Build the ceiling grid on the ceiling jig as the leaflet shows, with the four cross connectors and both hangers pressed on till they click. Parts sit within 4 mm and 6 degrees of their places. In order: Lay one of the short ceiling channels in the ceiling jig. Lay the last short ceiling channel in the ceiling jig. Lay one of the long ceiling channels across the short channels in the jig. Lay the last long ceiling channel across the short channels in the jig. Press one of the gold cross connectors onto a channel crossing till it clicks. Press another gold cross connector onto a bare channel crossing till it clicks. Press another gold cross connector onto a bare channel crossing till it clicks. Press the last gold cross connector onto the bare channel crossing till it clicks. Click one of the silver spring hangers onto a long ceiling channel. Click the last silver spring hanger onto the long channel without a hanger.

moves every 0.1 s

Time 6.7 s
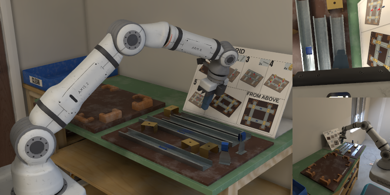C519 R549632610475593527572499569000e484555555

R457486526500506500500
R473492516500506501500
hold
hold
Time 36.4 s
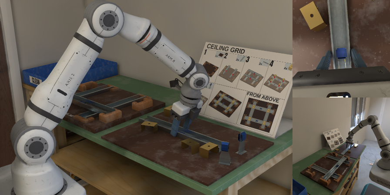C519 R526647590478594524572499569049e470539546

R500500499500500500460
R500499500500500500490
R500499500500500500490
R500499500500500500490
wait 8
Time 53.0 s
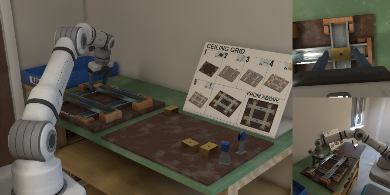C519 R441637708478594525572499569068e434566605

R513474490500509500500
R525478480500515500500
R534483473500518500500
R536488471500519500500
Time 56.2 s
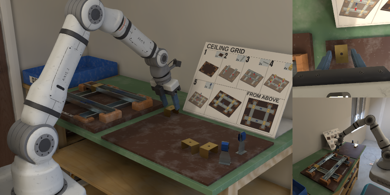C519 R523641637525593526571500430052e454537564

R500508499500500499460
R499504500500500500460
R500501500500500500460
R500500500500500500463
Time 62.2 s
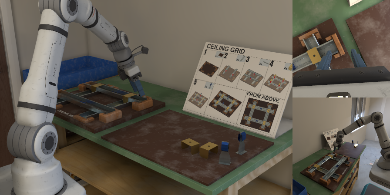C519 R492628644533593515537502407052e436531563

R523497456499520500500
R523498456499520500500
R523499455500520500500
R523499456500520500500
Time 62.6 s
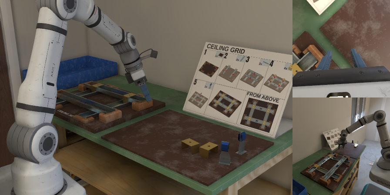C519 R501627625535593505509502400052e436528556

R523499456500520501500
R522501456499519501500
R522501456499519500500
R522502456499520500500
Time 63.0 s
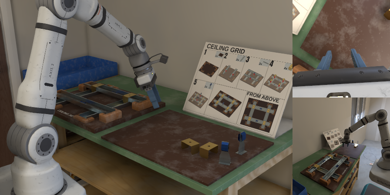C519 R510628607534594495482501402052e438526549

R522502456500520500500
R522503456500520500500
R522502456500519500500
R522503456499519501500
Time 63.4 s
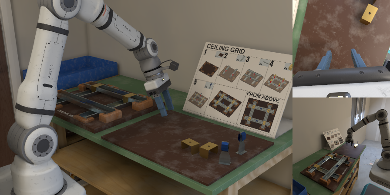C519 R518629588531594486455502411052e440526545

R521504456499520501500
R521506457500520500500
R521506457500520500500
R521507457499519500500
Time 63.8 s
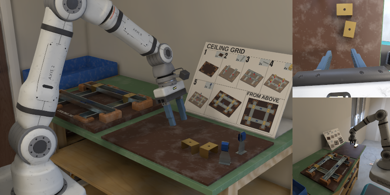C519 R526631570525594478432501427052e445526541

R519508460499518500500
R517509465500516500500
R513508474500512500500
R509507483500508500500
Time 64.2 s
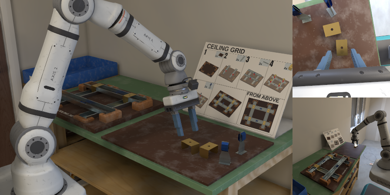C519 R532635557519595474418501442052e450528539

R504505492499504500500
hold
hold
hold
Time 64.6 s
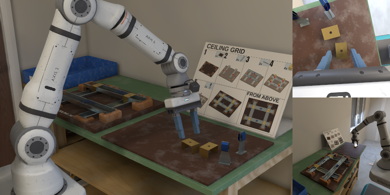C519 R533636556519594473417500444052e452528539

R501507498
R502515496
R502519497
R501515499500500500460
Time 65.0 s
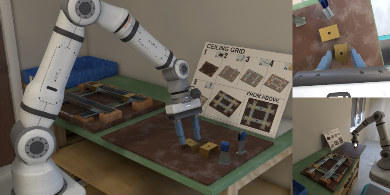C519 R533641555519594473417500444052e455530540

R500509500500500500460
R499504500500500500460
R500501500500500500460
R500500500500500500460
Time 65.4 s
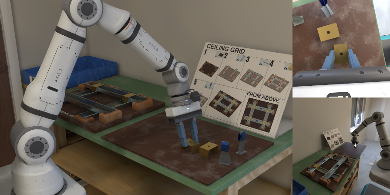C519 R533643555519594473417500444034e456530541

hold
hold
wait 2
R499488501500499500500
R497476503501497500500
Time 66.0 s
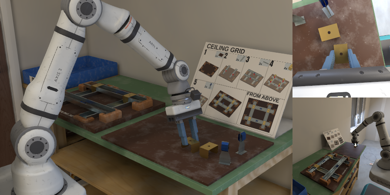C519 R533640555519594473418500443034e455530540

R488471512501490499500
R478475521500484500500
R470481529499481500500
R467486531500480500500
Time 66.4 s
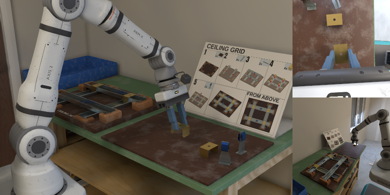C519 R524631564525594478432501427034e444526538

R466490531500480500500
R466491532500480501500
R467492533500480501500
R466494532501480501500
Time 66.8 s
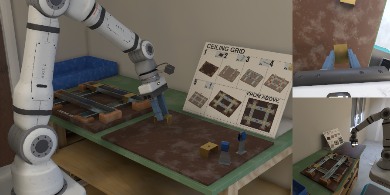C519 R511627578530594485456500410034e434523537

R466495532501481500500
R465495532501481500500
R465496533500480500500
R465496533500480501500
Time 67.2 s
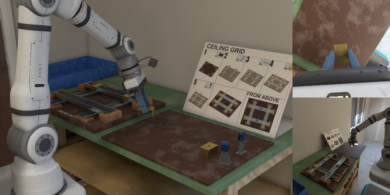C519 R497626592534594494482501402034e427522535

R466497533500480501500
R466497533500480501500
R465498533500480500500
R464498533501480500500
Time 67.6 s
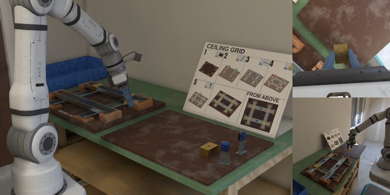C519 R483625606534594503510500401034e424521536

R464499533501480501500
R465499533500480501500
R465500534500480500500
R464501534500480500500
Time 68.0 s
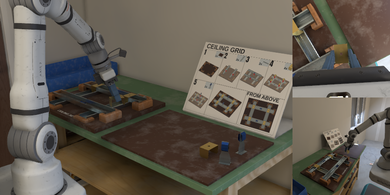C519 R469624620532594513538500407034e422522538

R464503533501480501500
R465504532501481501500
R467505530500482501500
R470506527500483500500
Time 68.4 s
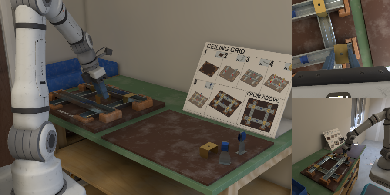C519 R455626633527594520561500421034e421523544

R478506521500487500500
R485506513500491500500
R493503507
R497501502
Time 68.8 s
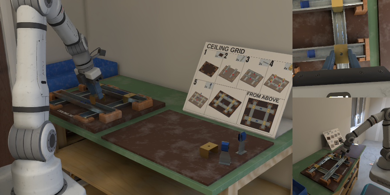C519 R450628639525594523569500428034e420524548

R500500500
hold
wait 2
R500505499500500501500
R500511499
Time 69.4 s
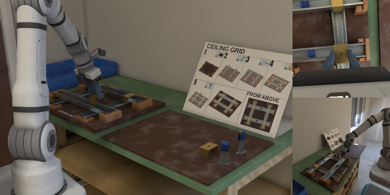C519 R450628638524594523569500428034e421524548

R500515500
R500514500500499500500
R499514500
R500514499
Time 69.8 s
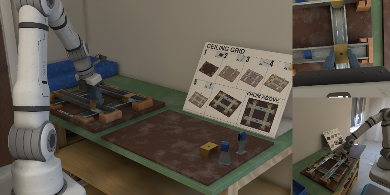C519 R450634638524594523570500428034e421525552

R500515500
R500514500
R500513500
R501513500
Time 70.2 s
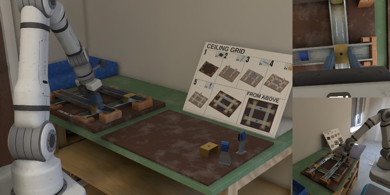C519 R450639638524594523570500428034e422526555

R501514501
R501513501
R501508500
R500502500
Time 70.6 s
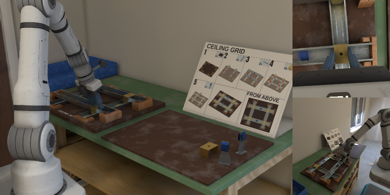C519 R450639639524594524570500428034e422526554

R500498500
R500495500
hold
hold
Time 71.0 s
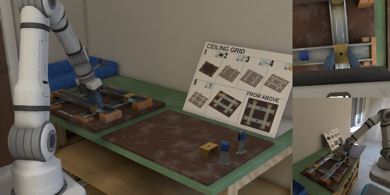C519 R450638639524594523570500428034e422525554

hold
R500500500501500500510
R500502500501500500518
hold
hold
